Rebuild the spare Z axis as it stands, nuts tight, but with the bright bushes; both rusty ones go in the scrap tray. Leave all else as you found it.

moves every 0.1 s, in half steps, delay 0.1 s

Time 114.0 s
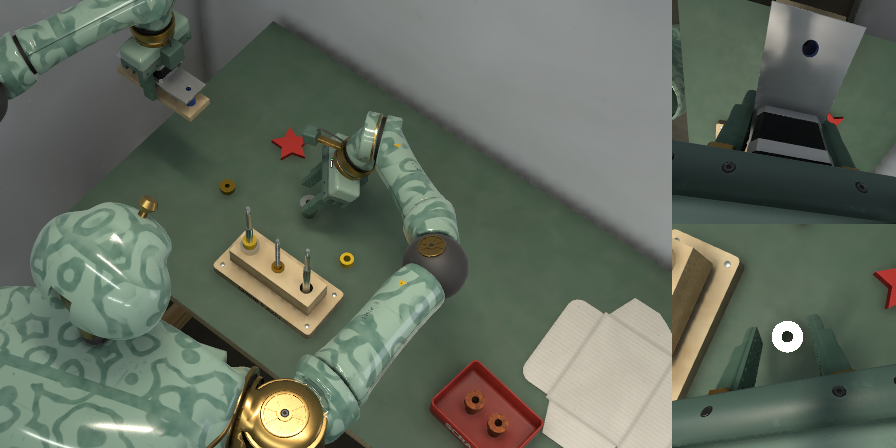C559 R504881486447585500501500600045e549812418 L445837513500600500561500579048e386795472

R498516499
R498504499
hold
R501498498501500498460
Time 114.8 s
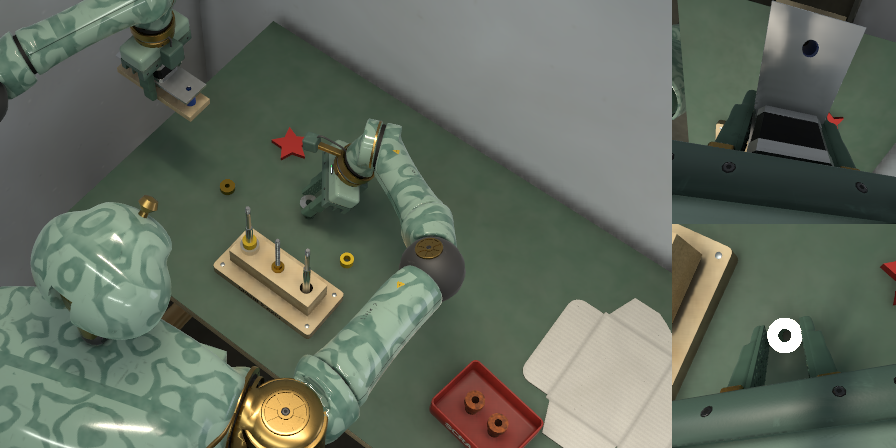C559 R504884486447585501501500600031e548814418 L445837513500600500561500579048e386795472

R498498499500500500490
hold
hold
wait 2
R500480497
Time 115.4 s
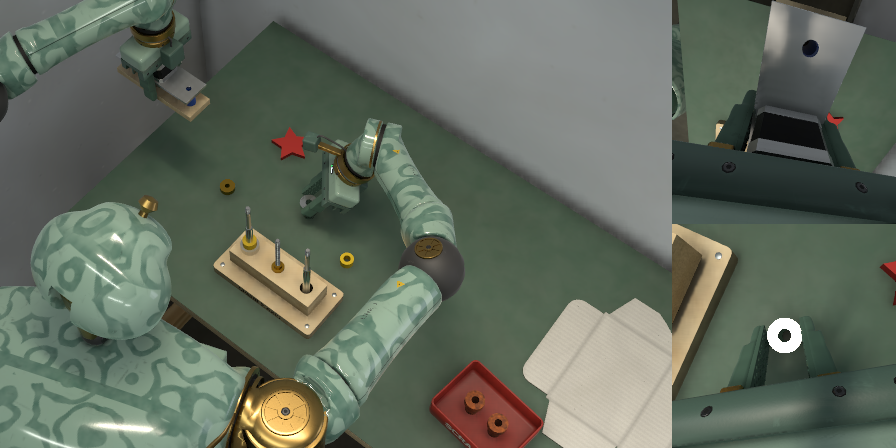C559 R504884486447585501501500600031e548814418 L445837513500600500561500579048e386795472

R499456494
R500424483e523448482
R499400464e535432466
R499392444
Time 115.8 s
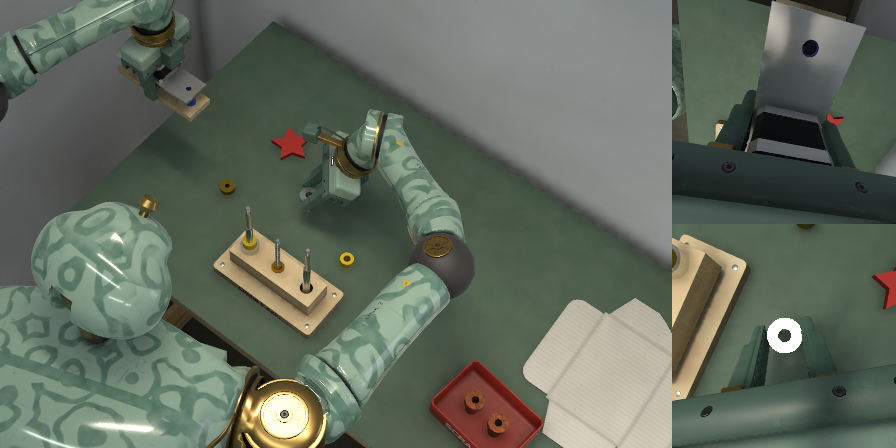C559 R504871482448585501501500600031e553804414 L445837513500600500561500579048e386795472

R497394428499498502500
R497400420
R497400420499498502500
R497398420
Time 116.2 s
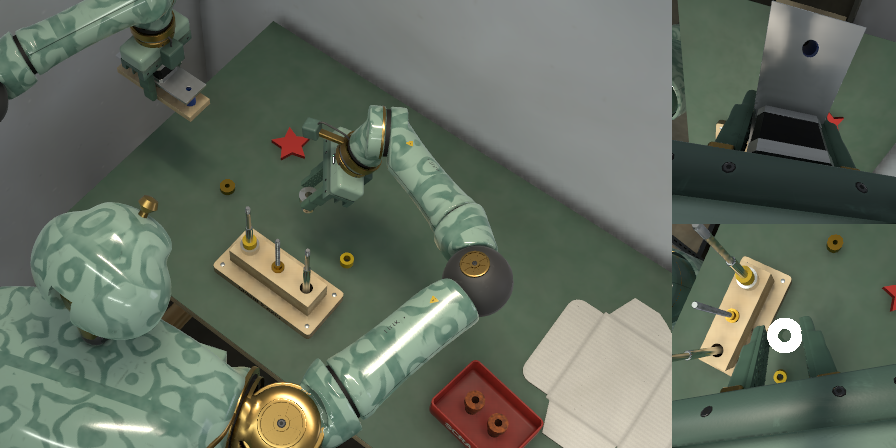C559 R503849468447585501501499600031e562793401 L445837513500600500561500579048e386795472

R498402416499498502500
R497422408
R497448403e527480428
R498478419
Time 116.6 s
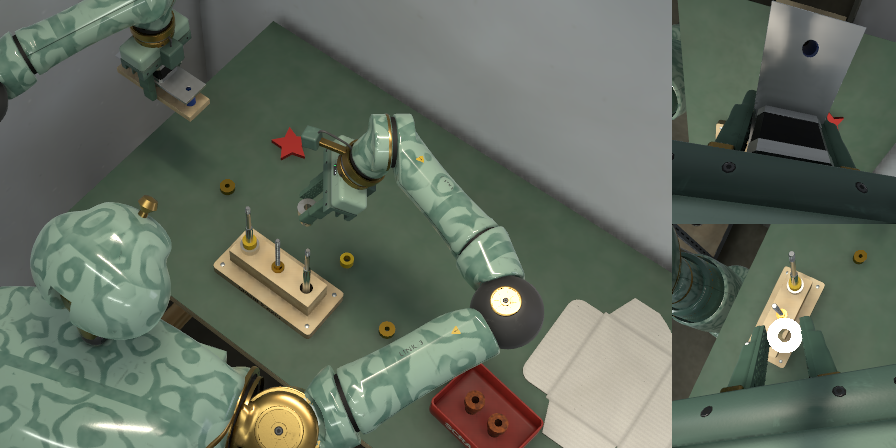C559 R503834452447585501500499600031e567788390 L445837513500600500561500579048e386795472

R499498442499498502500
R498504469
hold
hold
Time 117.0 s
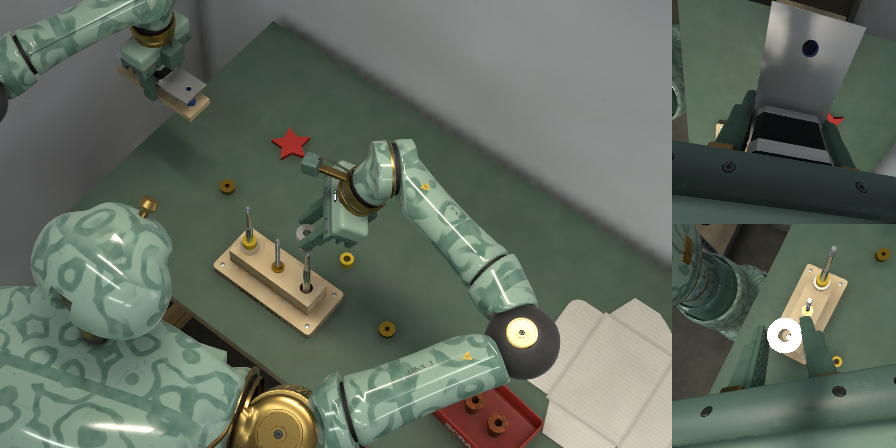C559 R503833442447585500500500600031e571787380 L445837513500600500561500579048e386795472

hold
hold
R501502498
R504506498
R504516498
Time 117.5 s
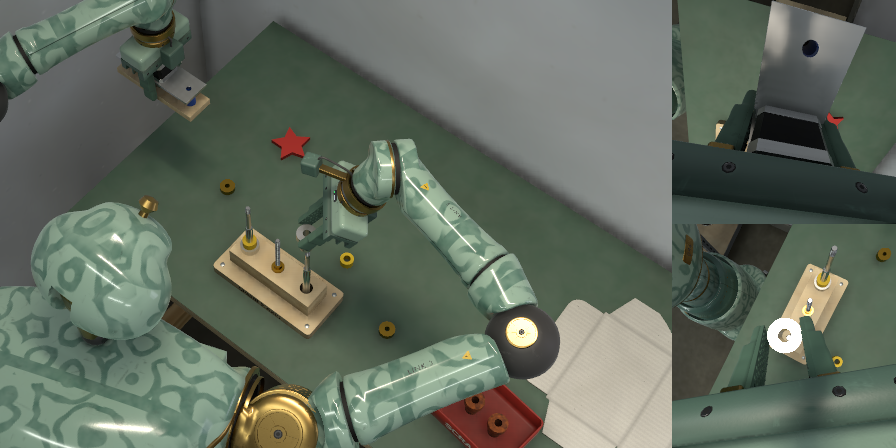C559 R503834442447585500499500600031e571788380 L445837513500600500561500579048e386795472

R501530498
R500550497
R500566497
R500566497
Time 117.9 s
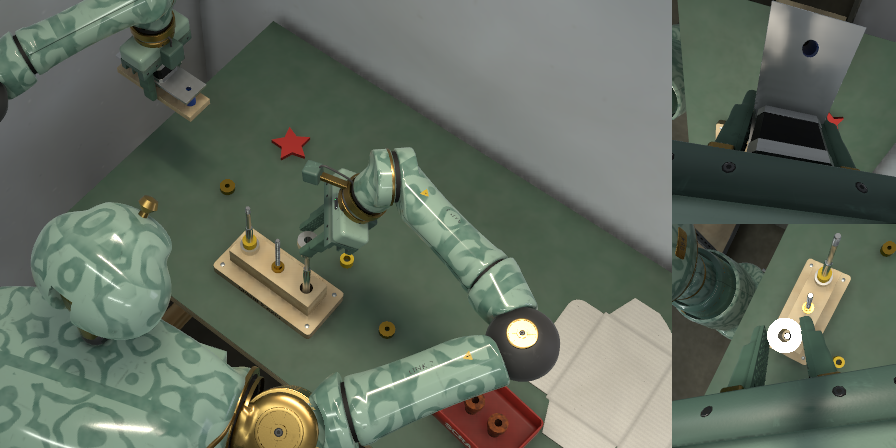C559 R504840442447585500499500600031e572790380 L445837513500600500561500579048e386795472

R501558498500500497500
R500560497e499518512
R498568499e500518510
R500576497e500524510
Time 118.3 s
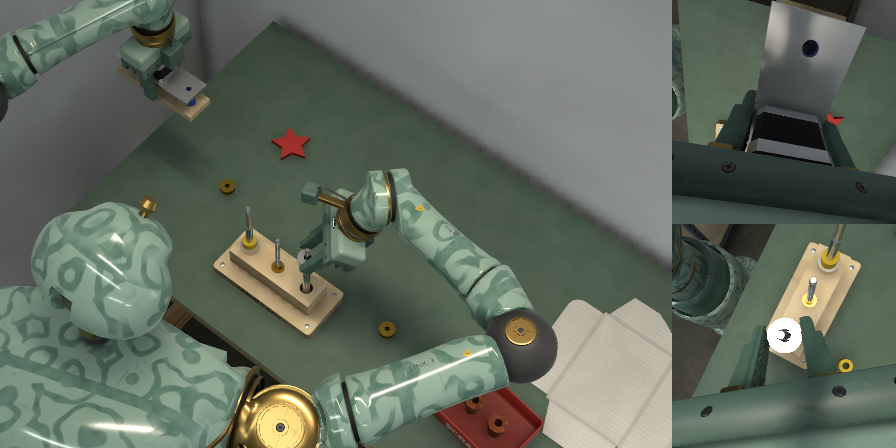C559 R503856442447585499499500600031e572797383 L445837513500600500561500579048e386795472

R501574498
R501560498
R498540499
R498520499501500498490
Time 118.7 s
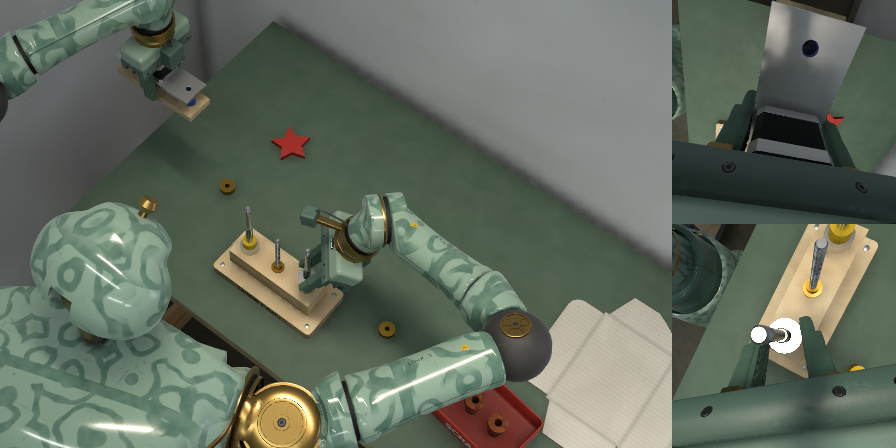C559 R503869441447585499499500600029e572801385 L445837513500600500561500579048e386795472

R500516497500500500490
R501512498500500500490
hold
hold
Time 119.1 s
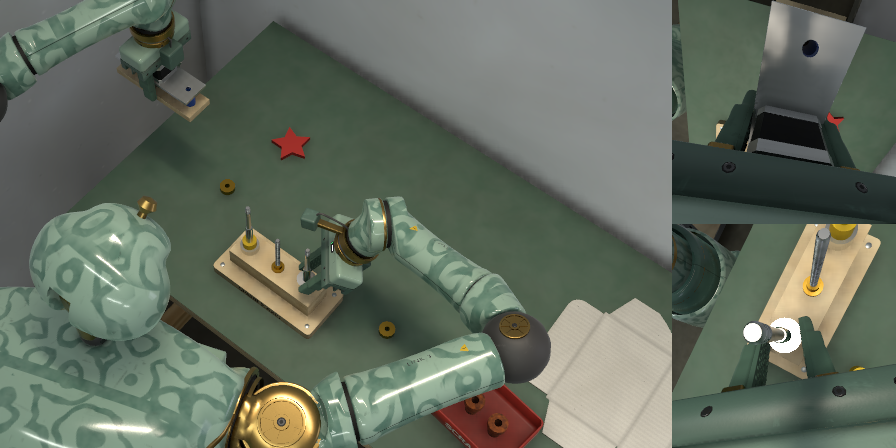C559 R503870441446584500499500600029e572802384 L445837512500600500561500579048e386795472

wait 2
R500526500
R500540500
R500550500
R501548498
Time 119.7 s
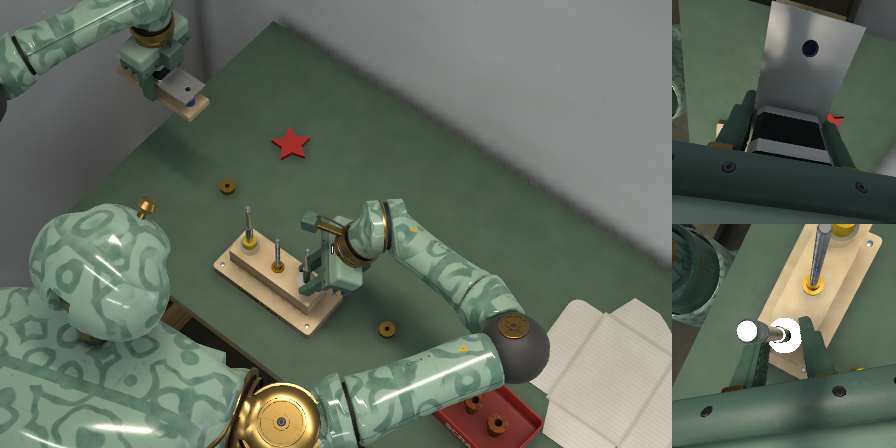C559 R503872441446584500499499600029e572803385 L445837512500600500561500579048e386795472

R501538498
R501522498
R501506498
R500490497
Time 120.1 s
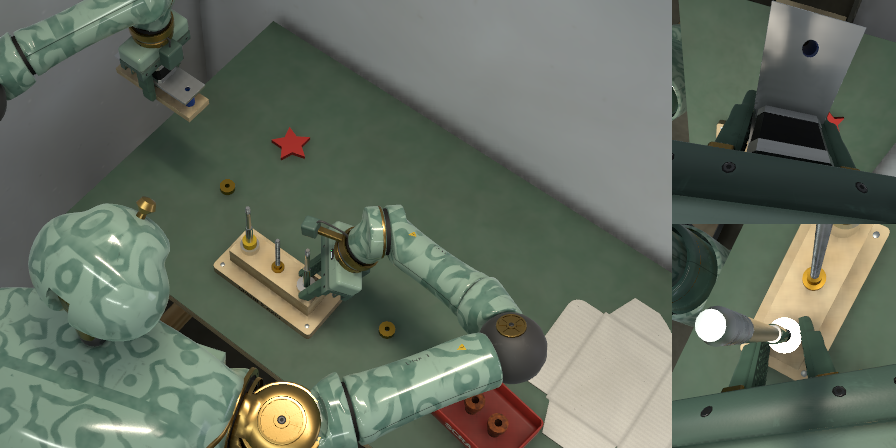C559 R503876442446584500499500600029e572805386 L445837512500600500561500579048e386795472

R498486499
hold
hold
hold
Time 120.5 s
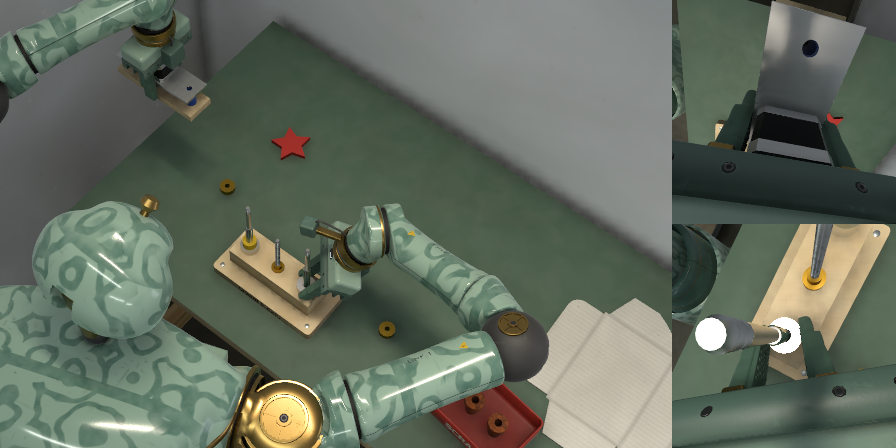C559 R503876442447585500499500600029e572804386 L446837513500600500561500579048e386795472

R500486497500500500517
hold
hold
R501502498
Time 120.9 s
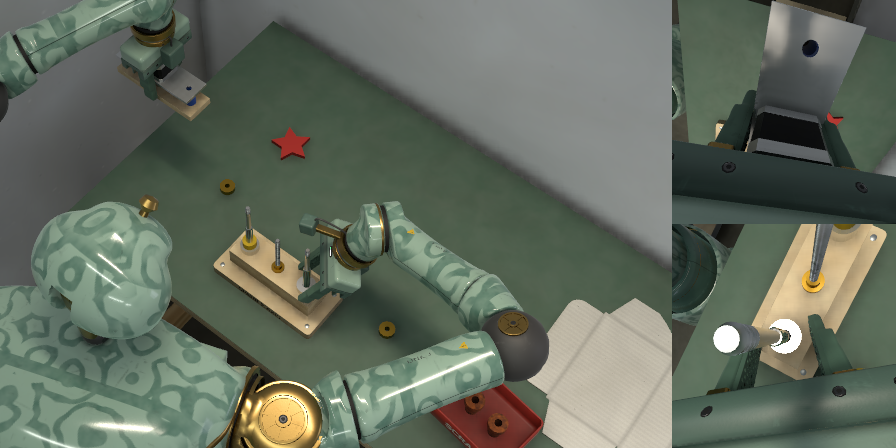C559 R503874442447585500499500600046e572803385 L445837513500600500561500579048e386794472

R506502499
R520496497
R537490500
R553498520
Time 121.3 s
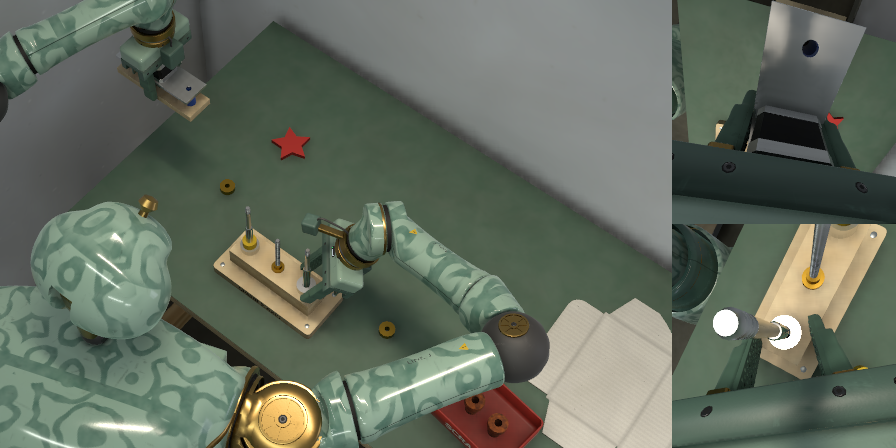C559 R505874442447585499499500600046e572803384 L445837513500600500561500579048e386795472

R560514543
R554536571e482512547
R539552584e471520568
R525548574e470524563
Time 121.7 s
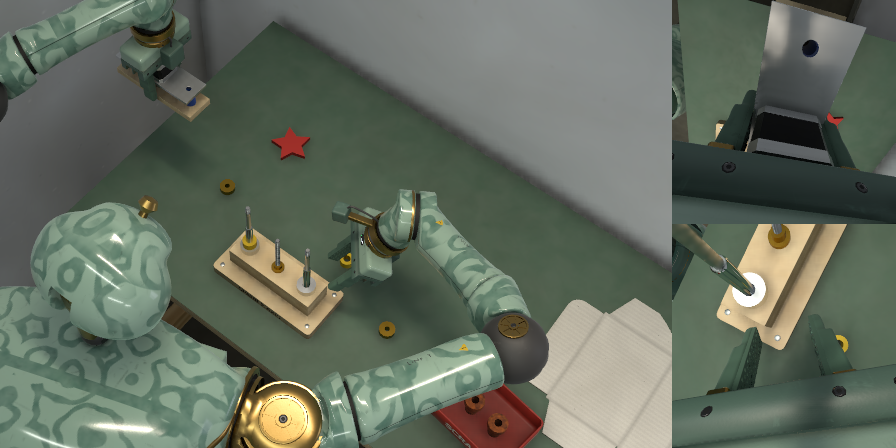C559 R517878453447585499499500600046e570806391 L445837513500600500561500579048e386795472

R514532551e478520543
R508514526e488510519
Re496504505
hold
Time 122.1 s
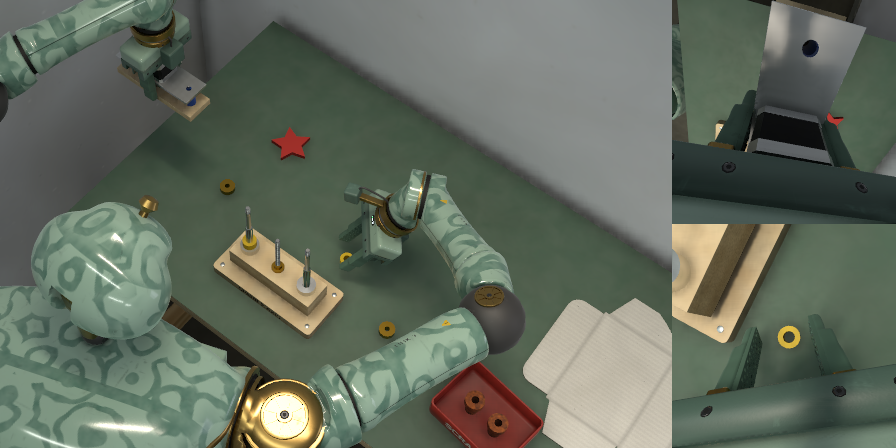C559 R520884462447585499499501600046e566809397 L445837513500600500561500579048e386795472

hold
hold
R500514497502500501492
R500528497500500500491
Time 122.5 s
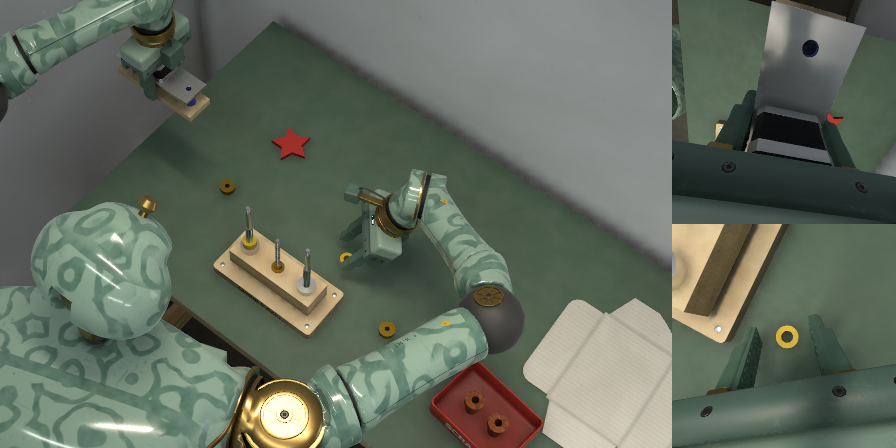C559 R520885462447585499499500600046e566810397 L445837513500600500561500579048e386795472

R500534497500500500500
R498528499
R500516500
hold
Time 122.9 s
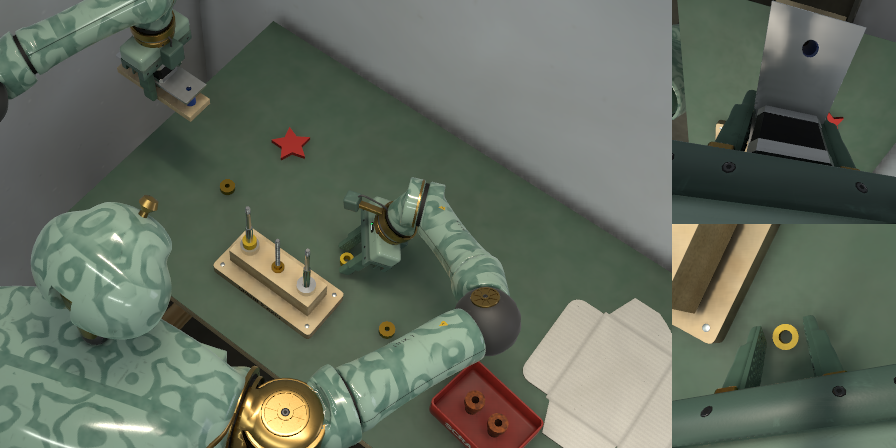C559 R520891462447585499499500600037e566813398 L445837513500600500561500579048e386795472

R500498497
R500498497501500498463
hold
R500498497500500500500
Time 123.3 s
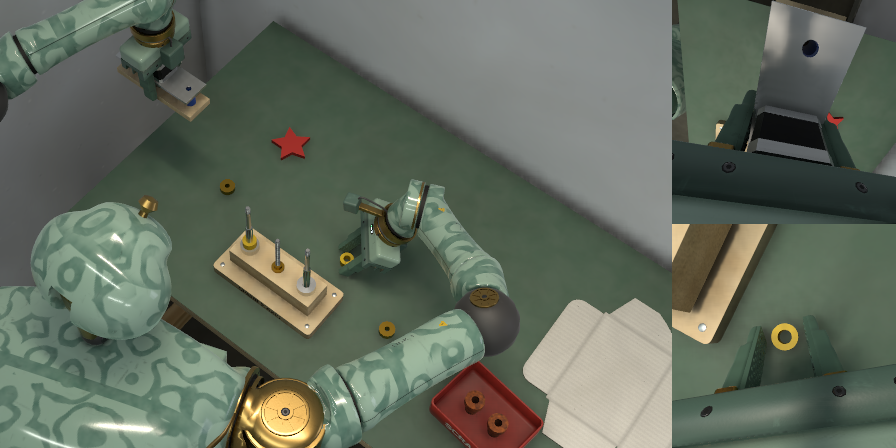C559 R520892462447585500499500600028e566813398 L445837513500600500561500579048e386795472

hold
hold
hold
R498478499
R497452498
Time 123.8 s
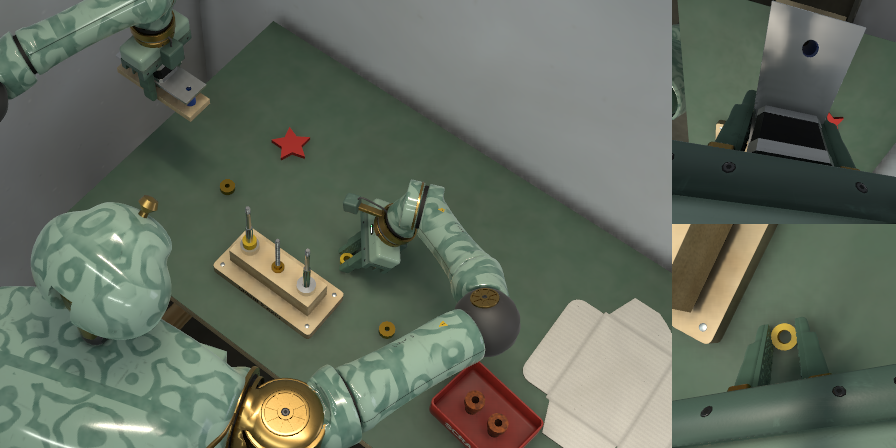C559 R520892462447585500499500600023e566813398 L445837513500600500561500579048e386795472

R492416491
R484388481e514440475
R477374470e514434468
R471374466e512440464
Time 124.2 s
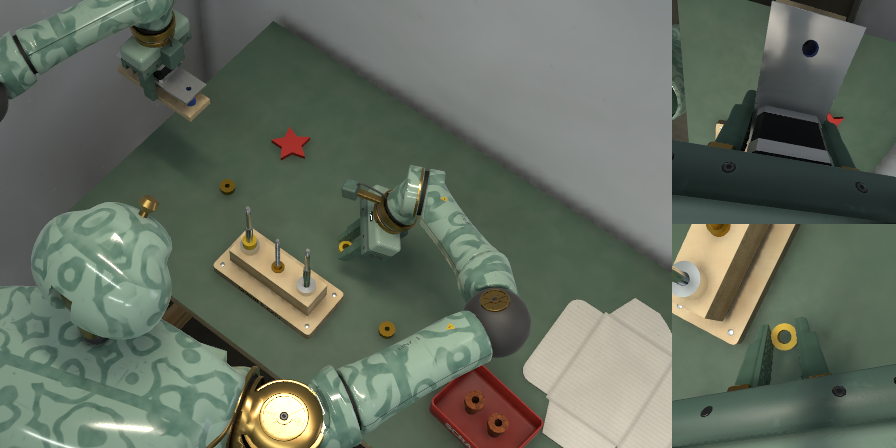C559 R518872460448585500499499600023e569801392 L445837513500600500561500579048e386795472

R469376462e509448464
R466380459e506452469
R457398450e507460468
R450426443
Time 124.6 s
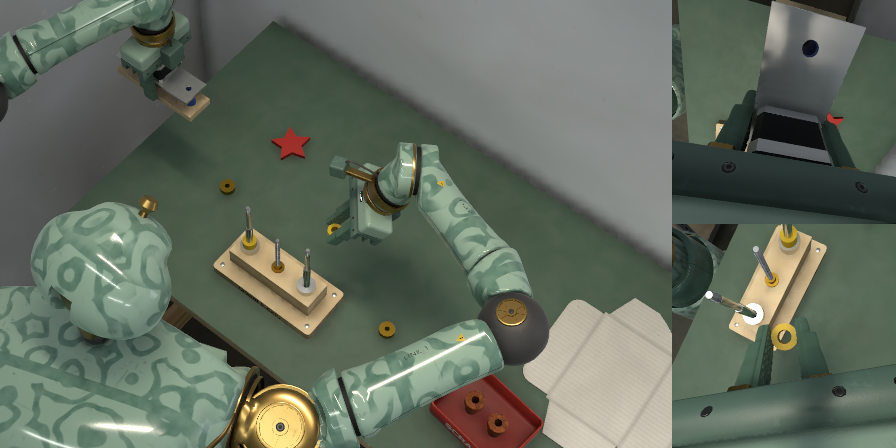C559 R512847452448585500499499600023e571791385 L445837513500600500561500579048e386795472

R455464444
R464496455
R481504476
R492502491499500502500
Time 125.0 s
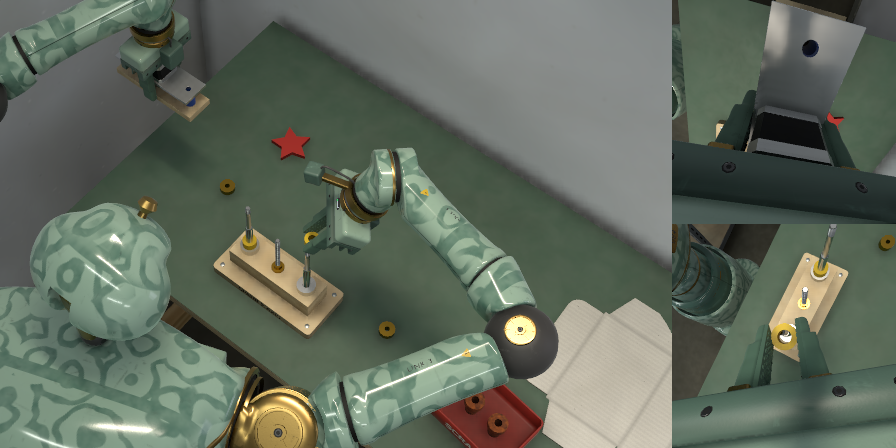C559 R504841442448585500499500600023e572790381 L445837513500600500561500579048e386795472

hold
hold
hold
R500504500
R498518499
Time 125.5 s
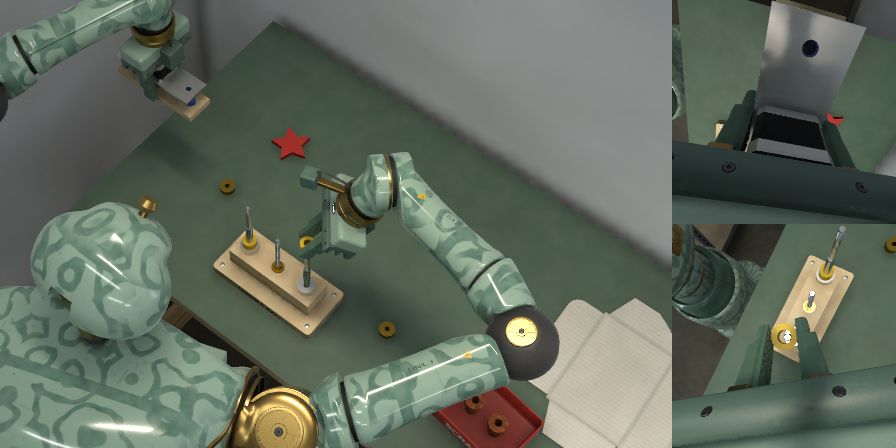C559 R503842442447585500499500600023e572790381 L445837513500600500561500579048e386795472

R500536497
R500558497
R501574498
R501570498e500522510
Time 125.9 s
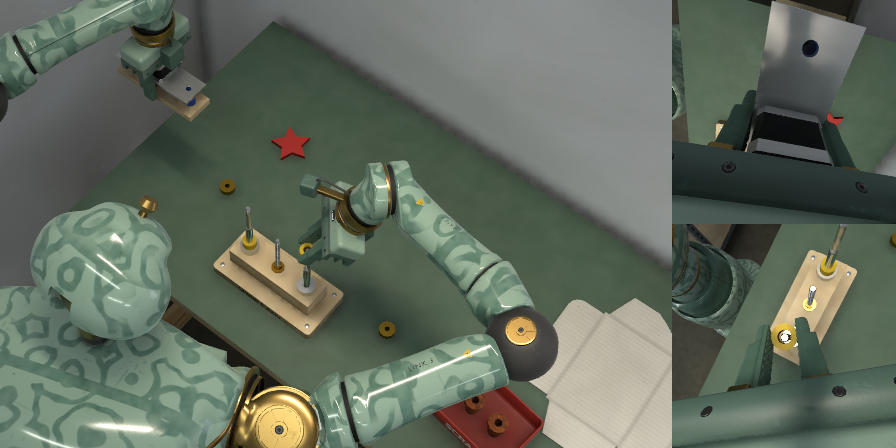C559 R503851442447585499499500600023e572795382 L445837513500600500561500579048e386795472

R501560498
R500562497
R500570497
R501558498
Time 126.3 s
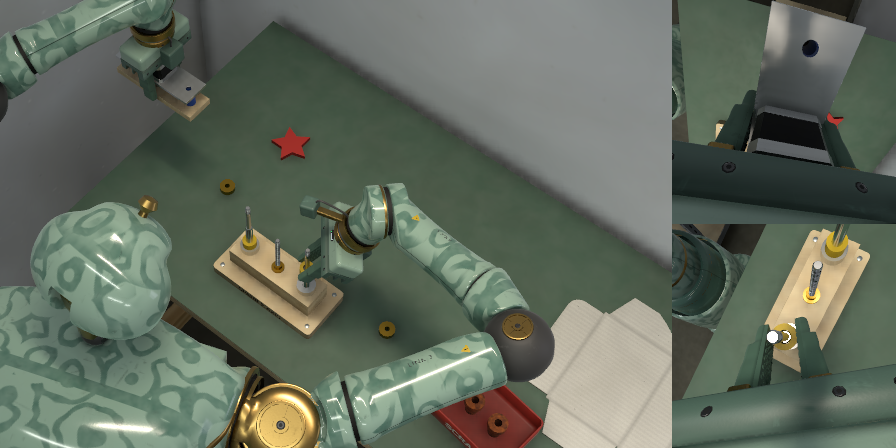C559 R503865441447585500499500600023e572800384 L445837513500600500561500579048e386795472

R500540500500500500518
R498520499
hold
hold
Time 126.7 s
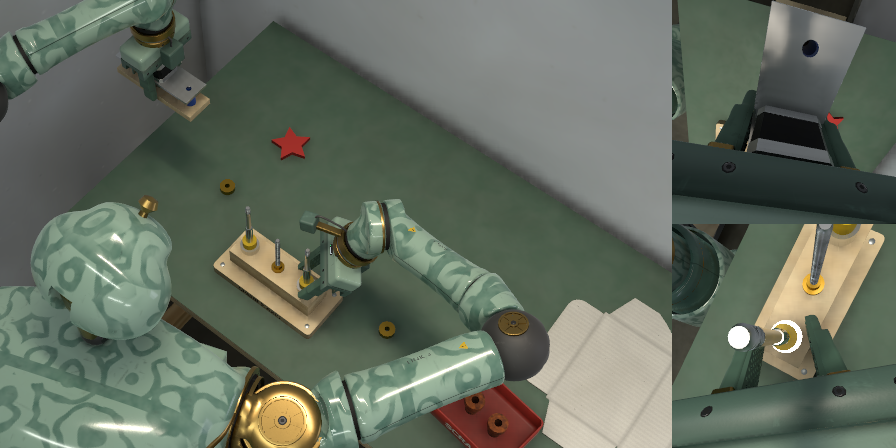C559 R503873442447585499499500600041e572803385 L445837513500600500561500579048e386795472

hold
hold
R521492498 L507496488
R544488495501496498500 L519496474
R568494489502476487500 L536494452
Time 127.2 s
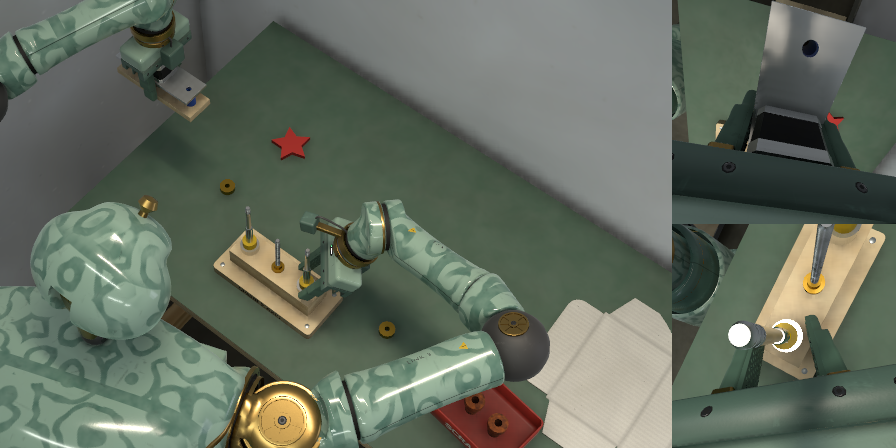C559 R506872442447585499499500600041e573802383 L446837511500600500561500579048e387794472

R584508481504452475503e496476505 L550496433
R587528470510424463500e492468514 L562498417
R586544462518404453500e492474514 L572498407
R582548457528398453500e504496485 L577496400
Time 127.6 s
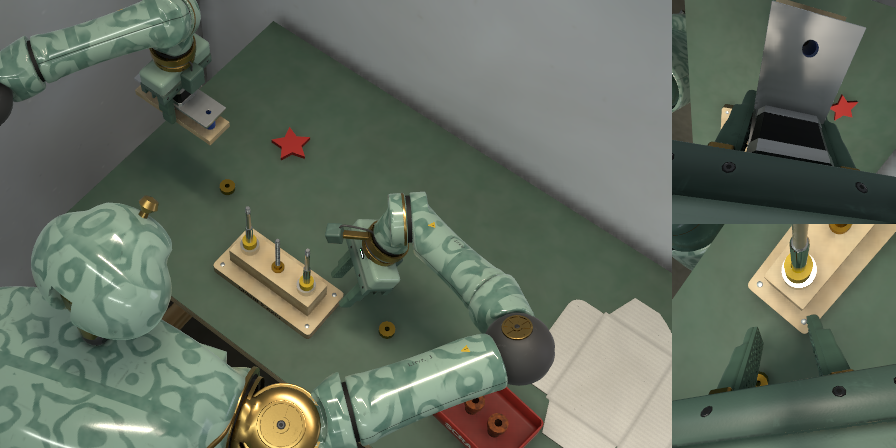C559 R521875438463592489467498595044e572799383 L456838499500600500561500579048e389793472

R577546458531402458500e514518461 L577500398
R558536469527424470500e517522450 L577498400e559478484
R537524480520450483503e512524457 L576500402
R519508492510474493500e507518470 L576496402
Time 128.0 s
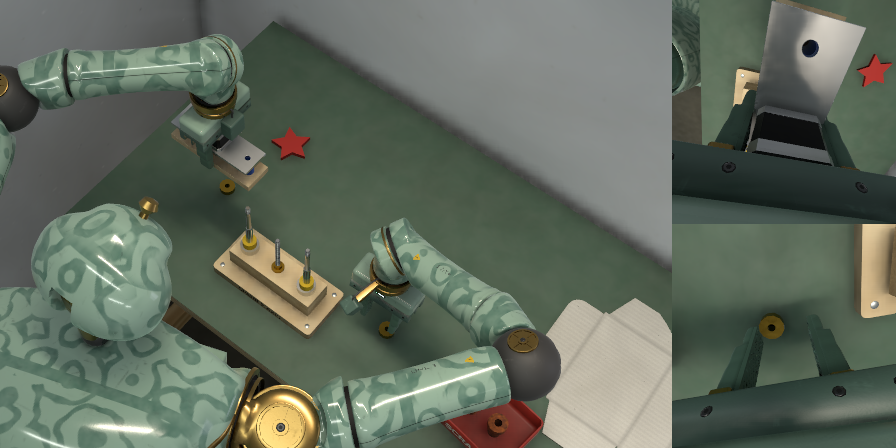C559 R537884430498600497414499550045e575801374 L474838476500600500561500579048e404788468

Re503510490 L574502401
L568506413
R498500499 L558514426
L541510448
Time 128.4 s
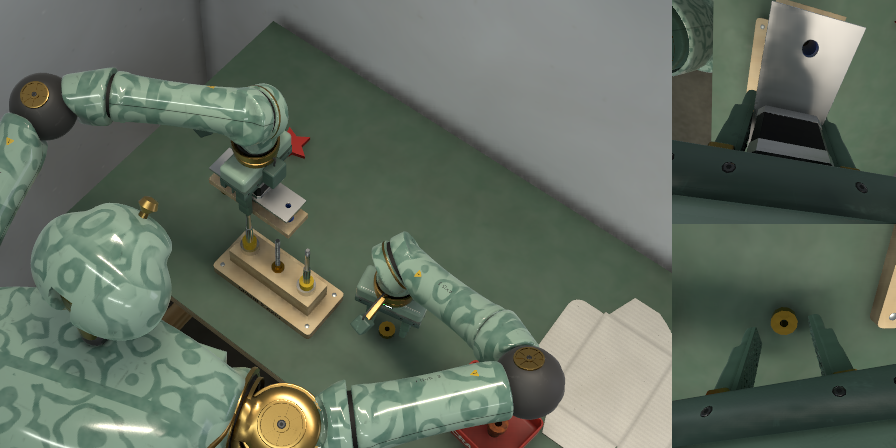C559 R538885429500600500410500544047e575803373 L489840457500600500561500579048e418787462

L524506468
L509502484
hold
hold
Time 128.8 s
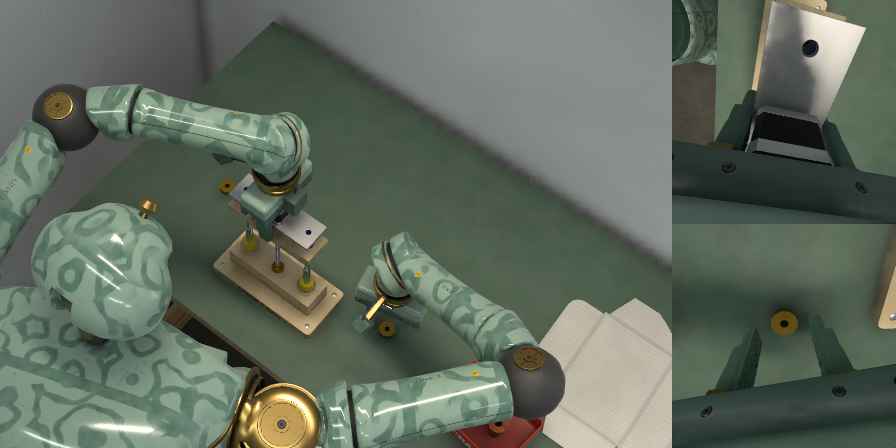C559 R538885429500600500410500544047e575803373 L494842451500600500561500579048e422787461

hold
L498498499
L499504502
L499510502
L498512499
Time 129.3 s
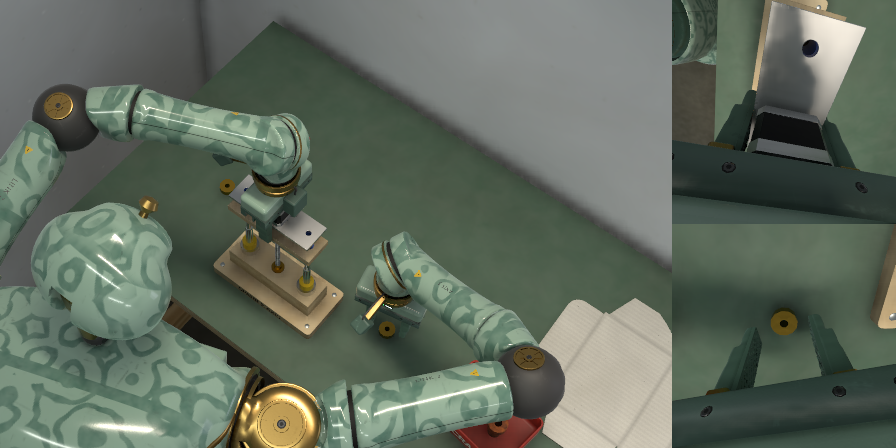C559 R538885429500600500410500544047e575802373 L494843451500600500561500579048e422789461

hold
L498502499
hold
hold
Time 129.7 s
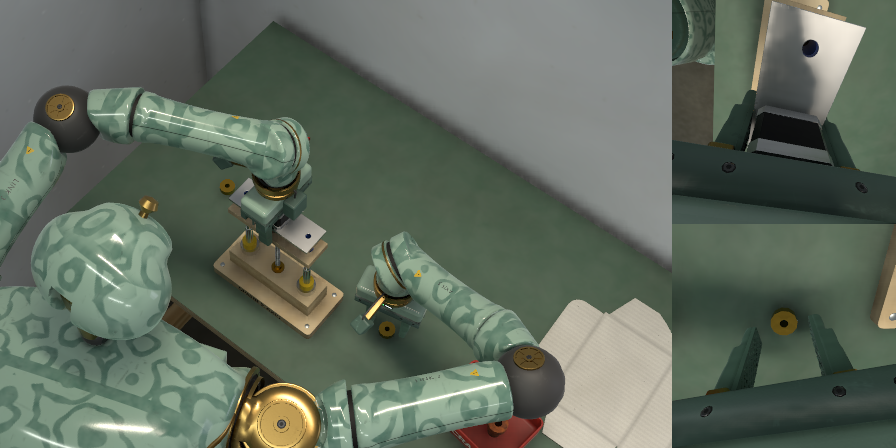C559 R538885429500600500410500544047e576803373 L493845451500600500561500579048e422789461

R498500499500500500493
R500514500 L500506500
R500526500 L500520500
R501530498 L498534499
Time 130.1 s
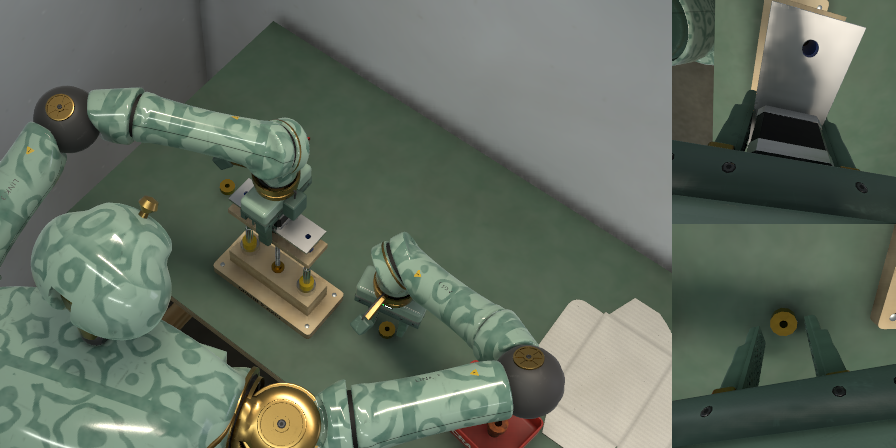C559 R538887429500600500410500544040e575804374 L494846451500600500561500579048e422791462

R500526500501500498500 L498540499
R500516500 L500544500
R500506500 L500540500
L500530500
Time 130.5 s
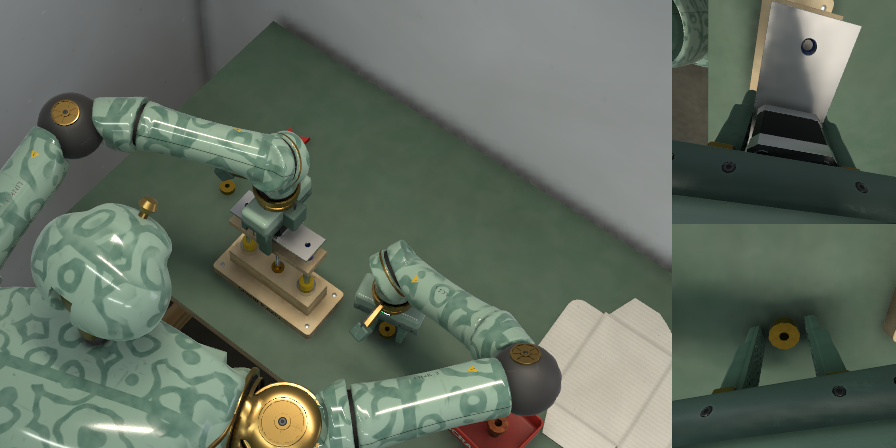C559 R538892429500600500410500544040e575805375 L493855451500600500561500579048e422796462

L500524500
L500512500
hold
hold
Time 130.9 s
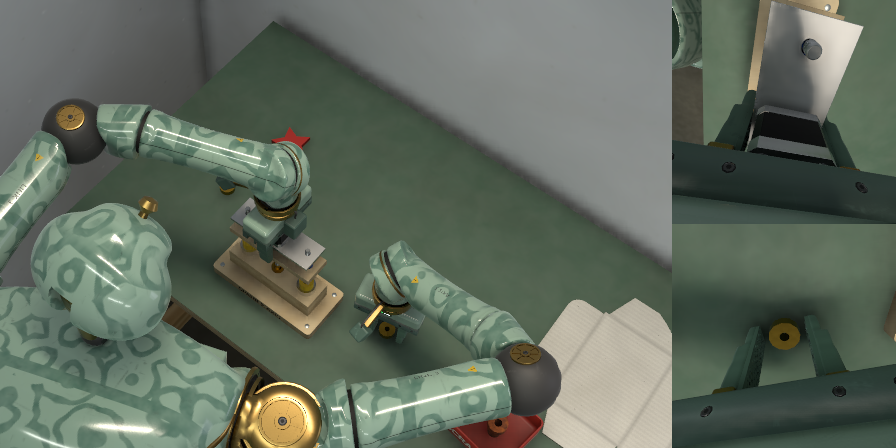C559 R538892429500600500410500544040e575805375 L494859451499600500561500579048e423798463

R500498500500500500461
hold
hold
hold
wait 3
